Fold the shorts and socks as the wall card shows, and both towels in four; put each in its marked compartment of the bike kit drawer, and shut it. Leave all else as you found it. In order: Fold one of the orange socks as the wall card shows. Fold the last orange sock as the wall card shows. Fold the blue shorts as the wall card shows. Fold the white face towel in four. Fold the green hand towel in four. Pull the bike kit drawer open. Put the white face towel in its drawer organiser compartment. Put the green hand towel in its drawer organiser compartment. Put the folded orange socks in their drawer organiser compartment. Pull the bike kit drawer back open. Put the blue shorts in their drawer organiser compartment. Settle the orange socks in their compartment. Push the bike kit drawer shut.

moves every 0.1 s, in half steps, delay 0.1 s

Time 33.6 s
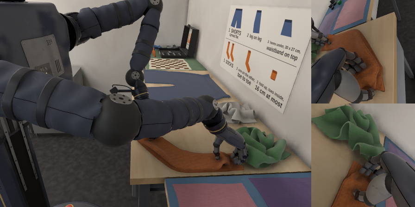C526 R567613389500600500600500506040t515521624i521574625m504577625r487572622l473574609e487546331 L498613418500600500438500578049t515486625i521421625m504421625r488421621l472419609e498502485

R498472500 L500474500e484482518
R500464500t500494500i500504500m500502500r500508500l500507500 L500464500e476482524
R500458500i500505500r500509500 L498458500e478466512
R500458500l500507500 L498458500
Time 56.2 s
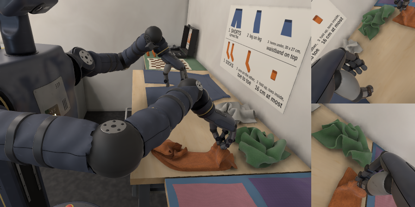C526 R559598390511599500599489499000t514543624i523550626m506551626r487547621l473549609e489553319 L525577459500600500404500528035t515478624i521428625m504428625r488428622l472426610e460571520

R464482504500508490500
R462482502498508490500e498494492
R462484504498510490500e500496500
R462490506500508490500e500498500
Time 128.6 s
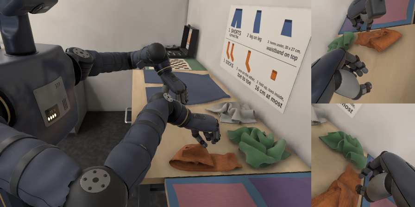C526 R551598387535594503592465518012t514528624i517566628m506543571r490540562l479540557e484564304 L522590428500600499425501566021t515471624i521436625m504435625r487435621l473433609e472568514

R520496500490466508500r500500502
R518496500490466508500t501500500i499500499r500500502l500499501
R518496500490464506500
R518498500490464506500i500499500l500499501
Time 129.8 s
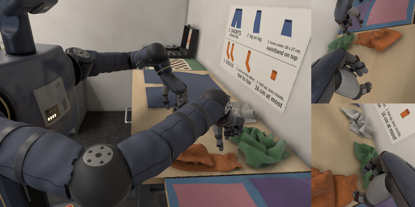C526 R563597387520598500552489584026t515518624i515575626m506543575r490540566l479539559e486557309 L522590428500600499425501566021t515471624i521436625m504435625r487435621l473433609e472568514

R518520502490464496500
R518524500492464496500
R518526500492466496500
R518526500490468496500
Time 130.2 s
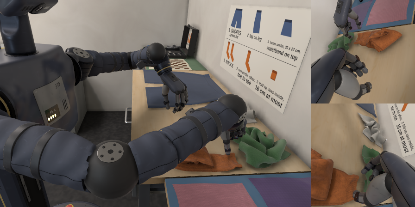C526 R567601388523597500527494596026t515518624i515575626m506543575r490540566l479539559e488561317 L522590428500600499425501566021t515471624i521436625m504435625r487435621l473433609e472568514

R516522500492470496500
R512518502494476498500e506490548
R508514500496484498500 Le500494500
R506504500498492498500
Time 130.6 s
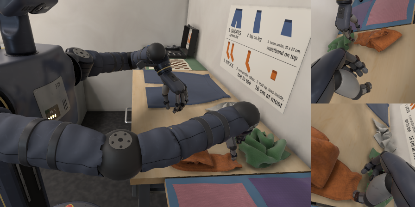C526 R570607388525597499504499600026t515518624i515575626m506543575r490540566l479539559e490561330 L522590428500600499425501566021t515471624i521436625m504435625r487435621l473433609e472568514

hold
hold
R500500498
hold
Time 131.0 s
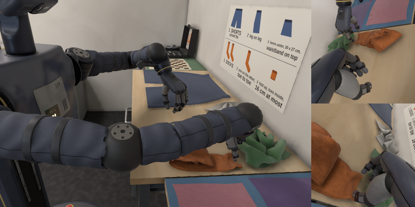C526 R571607388525597500502500600026t515518624i515575626m506543575r490540566l479539559e490561331 L522590428500600499425501566021t515471624i521436625m504435625r487435621l473433609e472567514

R500504498
R500508500
R500512500
R498516500
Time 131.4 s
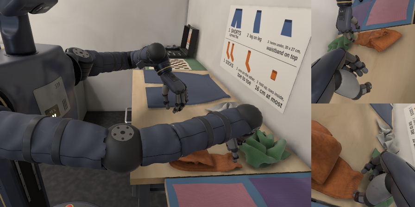C526 R571608388525597500502500600026t515518624i515575626m506543575r490540566l479539559e490562331 L522590428500600499425501566021t515471624i521436625m504435625r487435621l473433609e472567514

R498518500
R500518500
R500516500
R500516500
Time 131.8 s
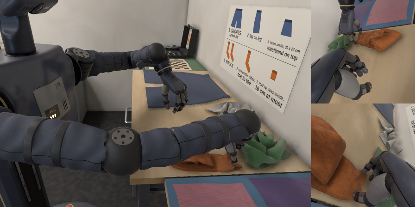C526 R571612388525597500502500600026t515518624i515575626m506543575r490540566l479539559e490564331 L522590428500600499425501566021t515471624i521436625m504435625r487435621l473433609e472567515

R500512498
R500508500
hold
hold
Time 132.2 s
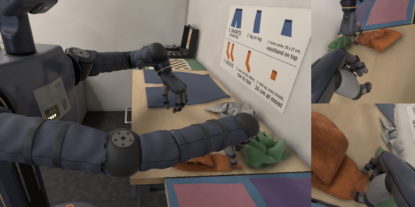C526 R571614388526597500502500600026t515518624i515575626m506543575r490540566l479539559e490565331 L522590428500600499425501566021t515471624i521436625m504435625r487435621l473433609e472567515

hold
Rt501504500i500495500
hold
Ri500494500
Rt500504500i500494500
R500504498t500504500i500494500
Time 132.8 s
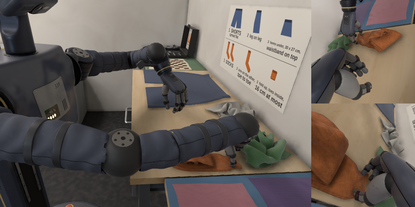C526 R571614388526597500502500600021t515521624i515571626m506543575r490540566l479539559e490565332 L522590428500600499425501566021t515471624i521436625m504435625r487435621l473433609e472567515

Rt500504500i500493500
Rt500504500i500493499
Rt501504500i501493499
Rt501504500i501493500
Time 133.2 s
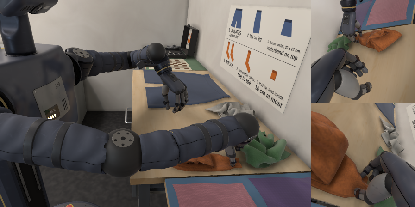C526 R571614388526597500502500600014t514525624i515564625m506543575r490540566l479539559e490565331 L522590429500600499425501566021t515471624i521436625m504435625r487435621l473433609e472567515

Rt501505500
Rt501505500i501495500
Rt501505500i501493500
Rt500505500
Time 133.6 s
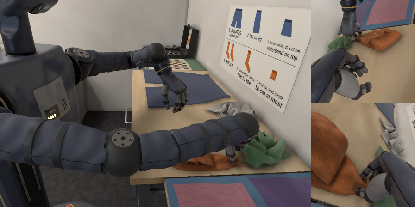C526 R571614388526597500502500600006t515530624i516558626m506543575r490540566l479539559e490565331 L522590429500600499425501566021t515471624i521436625m504435625r487435621l473433609e472567515

Rt500505500i501493499
Rt500505500i501492498
Rt500505500
Rt501506500
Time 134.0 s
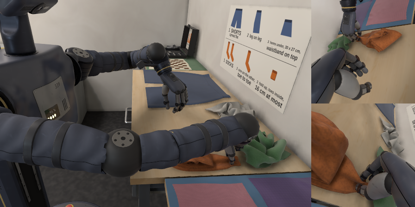C526 R571614388526597500502500600000t514534625i517551626m506543575r490540566l479539559e490565331 L522590428500600499425501566021t515471624i521436625m504435625r487435621l473433609e472567514

Rt501507500
Rt501508498i501493498m500500499
Rt502520493i503481492m500500497r500501498l500500498
Rt504530486i506471485r500500497l501500497
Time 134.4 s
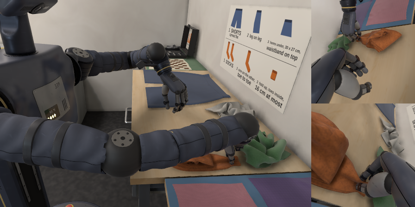C526 R571614388526597499502500600000t514536625i517552626m506543574r490540566l479539559e490565331 L522590428500600499425501566021t515471624i521436625m504435625r487435621l473433609e472567514

Rt504533484i506468482m500500497
Rm500500497r500500497l501501497
Rt504532485m500500497r500500497
Ri506469483m500500497l500500498
Rm500500497r500500497l500500498
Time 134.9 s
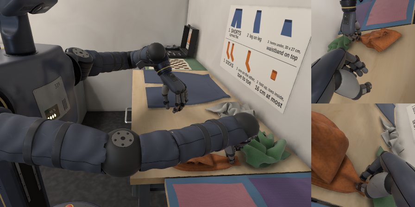C526 R571614388526597500502500600000t514536625i517551625m506543569r490540561l479540555e490565331 L522590428500600499425501566021t515471624i521436625m504435625r487435621l473433609e472567514

Rm500500497l500500498
Rm500500497r500501497l500501498
Rm500500497l500501498
Rm500501498
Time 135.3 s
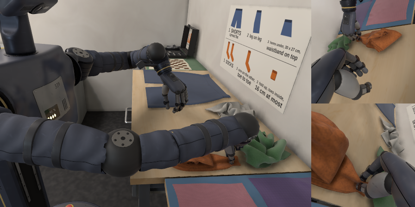C526 R571614388526597500502500600000t514536625i517550625m506543565r490540558l479540553e490565331 L522590428500600499425501566021t515471624i521436625m504435625r487435621l473433609e472567514

Rm500501498r499501499l500501499
Rm500501499l500501499
Rr500501499
Rr500501499
hold
Rr500501499
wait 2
R498498500500500498500
R496492500
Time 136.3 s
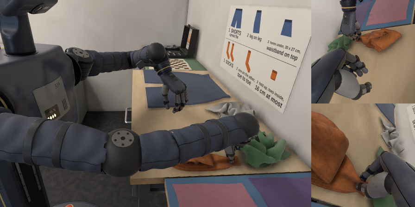C526 R571614388526597500502500600000t514536625i517550625m506545563r490543556l478542551e490565331 L522590428500600499425501566021t515471624i521436625m504435625r487435621l473433609e472567514

R492484498500500496500
R486476500500500492500
R484474498500500492500
R482474498500500492500
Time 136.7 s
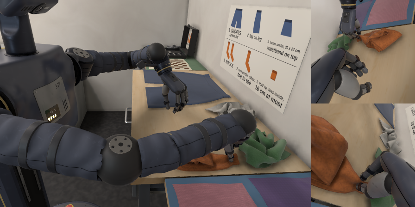C526 R569611388529596499502500600000t514536625i517550625m506545563r490543556l478542551e489565325 L522590429500600499425501566021t515471624i521436625m504435625r487435621l473433609e472567515

R482476498500500492500
R480478500500500492500e494484462
R480478500500500490500
R478478500500500490500
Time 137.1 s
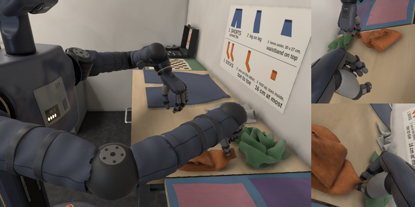C526 R565605387536593499503500600000t514536625i517550625m506545563r490543556l478542551e488562314 L522590428500600499425501566021t515471624i521436625m504435625r487435621l473433609e472567515

R476482498500500492500
R476484498500500492500
R476488500500500490500
R474488500500500490500
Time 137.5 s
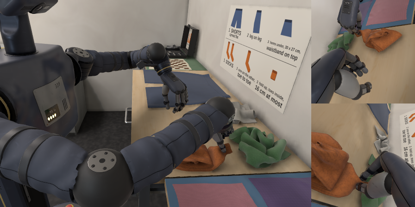C526 R561601387542591499503500600000t514536625i517550625m506545563r490543556l478542551e486560309 L522590428500600499425501566021t515471624i521436625m504435625r487435621l473433609e472567515

R470490500500500490500
R470492500500498490500
R470494500500498490500
R470496498500500492500
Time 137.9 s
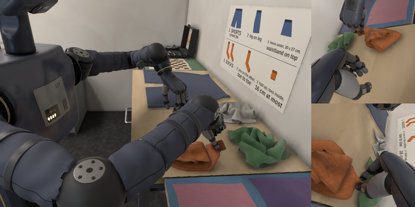C526 R555599387549587499502500600000t514536625i517550625m506545563r490543556l478542551e484559302 L522590428500600499425501566021t515471624i521436625m504435625r487435621l473433609e472567515

R470500498500500494500
R472502498500500494500
R472504498500500494500e490494480
R472504500500500494500e492494484
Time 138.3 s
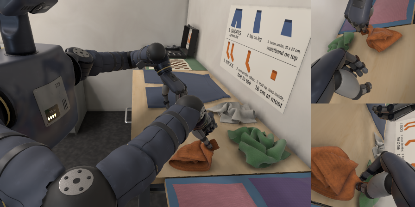C526 R549599387554584499502500600000t514536625i517550625m506545563r490543556l478542551e481559297 L522590428500600499425501566021t515471624i521436625m504435625r487435621l473433609e472567515

R474504500e490498482
R476506500500500496500e492504486
R480506498e492502486
R486508498500500498500
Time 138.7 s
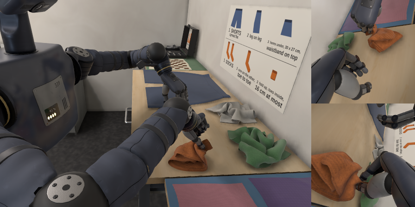C526 R543600387558582499502500600000t514536625i517550625m506545563r490543556l478542551e479558294 L522590428500600499425501566021t515471624i521436625m504435625r487435621l473433609e472567515

hold
R498502500
hold
hold
hold
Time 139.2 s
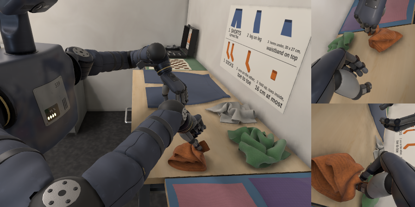C526 R541601387558581499502500600000t514536625i517550625m506545563r490543556l478542551e479559293 L522590428500600499425501566021t515471624i521436625m504435625r487435621l473433609e472567515

R494500500500500498500
R488502500500500496500
R482504500500500494500
R480506500500500492500
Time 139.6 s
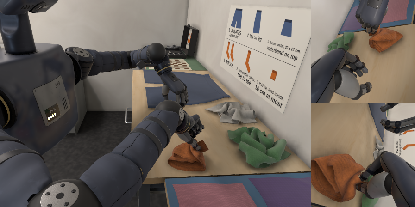C526 R540601387560580499502500600000t514536625i517550625m506545563r490543556l478542551e478559292 L522590428500600499425501566021t515471624i521436625m504435625r487435621l473433609e472567515

R482510500498500492500
R484512500498500492500
R484514502500500494500
R486516502
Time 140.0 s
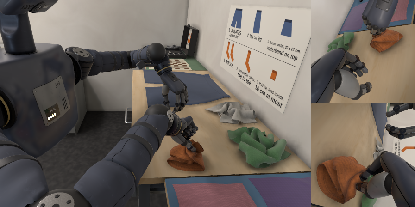C526 R536603387565576498502501600000t514536625i517550625m506545563r490543556l478542551e477561290 L522590428500600499425501566021t515471624i521436625m504435625r487435621l473433609e472567515

R490516500500500496500
R492516498
R494516498500500498500
R496512500
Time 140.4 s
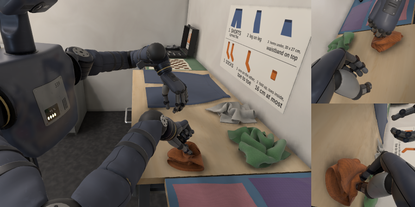C526 R534606387566575498502500600000t514536625i517550625m506545563r490543556l478542551e476565289 L522590428500600499425501566021t515471624i521436625m504435625r487435621l473433609e472567515

hold
hold
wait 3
R500502500t503524490i504478489m500500501r500500501l500500501
Rt501503497i500501498m500499506r500499504l501497503
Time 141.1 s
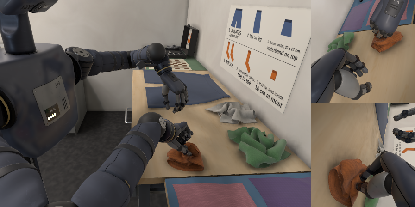C526 R534607387567575498502500600000t514536625i517551625m506545563r490543556l478542551e476566289 L522590428500600499425501566021t515471624i521436625m504435625r487435621l473433609e472567515

Rt501485499i498521500m500498508r500498508l501498507
Rt501480500i498524500m500500506r500498505l501498507
Rt501478501i499526500m500501504
Rt500484500i499518499m500500502r500500502
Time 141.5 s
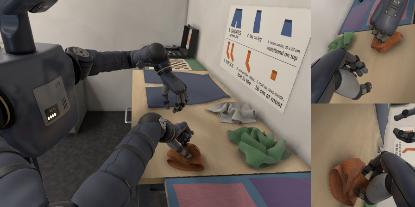C526 R534608387567575498502500600019t515522624i515570625m506544571r490540562l479539558e476566289 L522590428500600499425501566021t515471624i521436625m504435625r487435621l473433609e472567515

Rt500496500i500512499m500500503l500500501
Rt500502500r500500502l500500501
R500502500t500505500i500505499r500500502
R498502500t500511499i500493500
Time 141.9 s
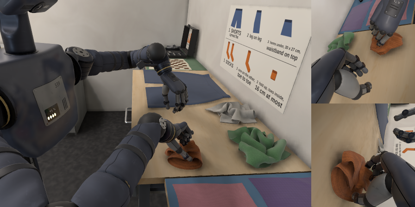C526 R534608387567575498502500600034t515515624i515584624m506544574r490540564l479539559e476566289 L522590428500600499425501566021t515471624i521436625m504435625r487435621l473433609e472567515

Rt501517498i501483500m500500497r500500498l500500498
R498500500t501523495i502475498l501500497
R496500498i502481497m500500497r500500497
R496500498t500508498i501491498m500500497r500500497l501501497
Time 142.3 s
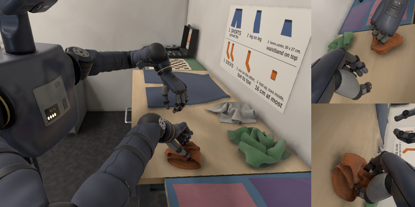C526 R533608387567575498502500600005t516535621i516566623m506544571r490540563l479539557e476567289 L522590428500600499425501566021t515471624i521436625m504435625r487435621l473433609e472567515

R496500500t500499502i500500501m500500497
R496498500t500496502i500502501m500500497r500500497l500500498
R494498500i499502501m500500497r500500497l500500498
R494496500t499498501m500500497r499501498l500501498
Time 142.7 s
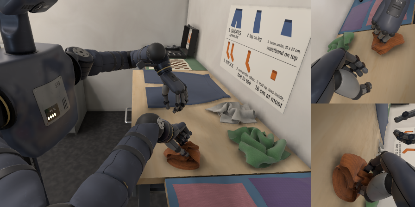C526 R532608387567575498502500600004t516535622i516564624m506544568r491540560l479540555e475567289 L522590428500600499425501566021t515471624i521436625m504435625r487435621l473433609e472567515

R492494498t499498501i499502501m500500499r499502500l500501500
R490492498t500498501i500502501m500500502r500501502l500500501
R486486500t500498501i500502501m500500504r500500503l500499502
R486480500m500500504r500499503l500499502
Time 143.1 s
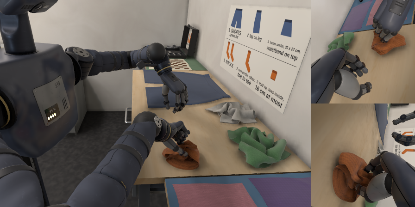C526 R530607387567575498502500600008t515532624i515567625m506544567r490541560l479540554e475566288 L522590428500600499425501566021t515471624i521436625m504435625r487435621l473433609e472567515

R490468498m500500503l500500502e502474498
R494460500m500500503r500500502l501500502
R496470500r500500502l501500502
R498486500
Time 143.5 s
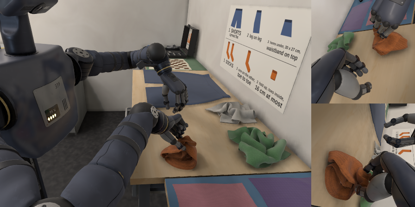C526 R528599387567574498502500600010t515531624i515568625m507544571r490541563l479540557e475562287 L522590429500600499425501566021t515471624i521436625m504435625r487435621l473433609e472567515

Rm500500501l500500501
Rr500500501
Rm500500501l500500501
hold
R500496496500502504500
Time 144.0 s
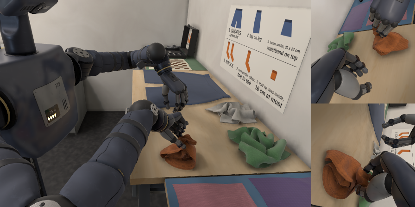C526 R528599387567575498502500600010t515531624i515568625m507543572r490541565l479539558e475561287 L522590428500600499425501566021t515471624i521436625m504435625r487435621l473433609e472567515

R500486490502506510500
R500474482502512516500
R500464476504518524500
R502460470504520528500
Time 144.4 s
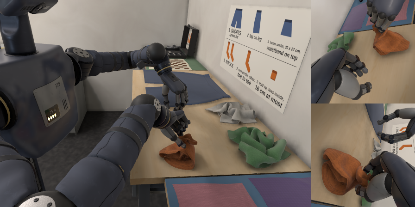C526 R528595384559581495509500600010t515531624i515568625m507543573r490541565l479539559e475558286 L522590428500600499425501566021t515471624i521436625m504435625r487435621l473433609e472567515

R502464466504520528500
R502468466504520528500
R502472464504518530500
R502474464506520526500
